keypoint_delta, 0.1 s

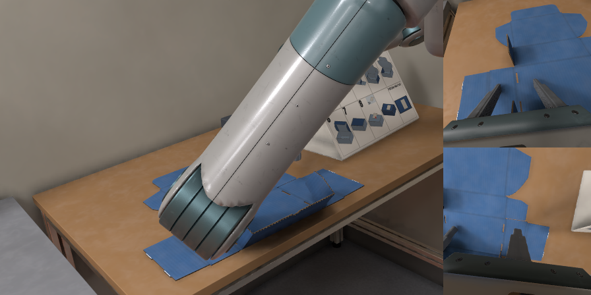R 138 537 1191, -5 100 -5, 82 7 56, 0. L -71 603 981, -33 81 48, 82 0 57, 90. Base. Camera 1402, -4 38 92, 99 10 0

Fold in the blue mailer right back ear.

R502532548507501506514499512 L500510501504502500497501495 B500500500
